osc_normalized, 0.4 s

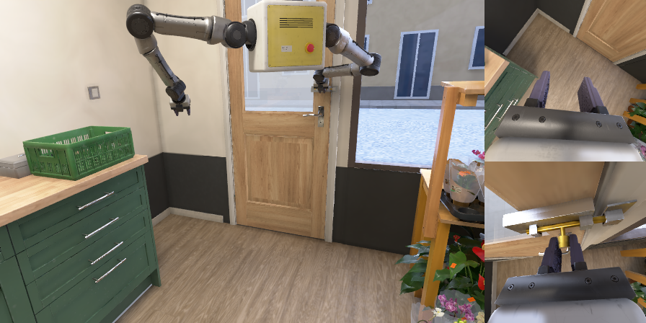R 502 -546 1197, 56 -52 -64, -68 -73 -1, 17. L 303 438 1161, 66 -23 -71, -33 -94 0, 50. Base. Camera -1266 678 1364, 90 -32 -30, -34 -94 -4

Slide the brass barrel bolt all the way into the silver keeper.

[-0.060, -0.069, 0.000, 0.000, 0.000, 0.000, 1.00, 0.000, 0.000, 0.000, 0.000, 0.000, 0.000, -0.06, 0.000, 0.000, 0.000]
